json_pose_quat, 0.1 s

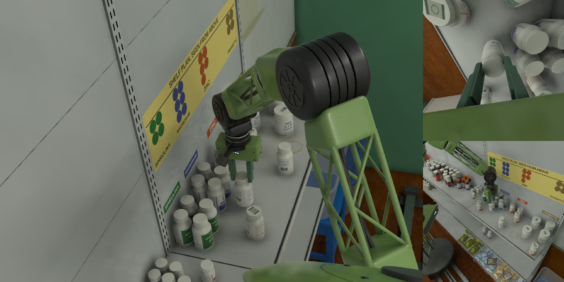R 775 36 108, 0 0 -100, 66 76 0, 36. Base. Camera -299 449 1145, 75 -24 -61, -38 -92 -11
{"arm": {"position": [0.775, 0.036, 0.108], "rotation": [0.002, -0.350, -0.937, 0.000], "gripper": 0.036}, "base": [0.000, 0.000, 0.000]}

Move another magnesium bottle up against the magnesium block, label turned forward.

{"arm": {"position": [0.776, 0.041, 0.108], "rotation": [0.002, -0.473, -0.881, 0.000], "gripper": 0.028}}
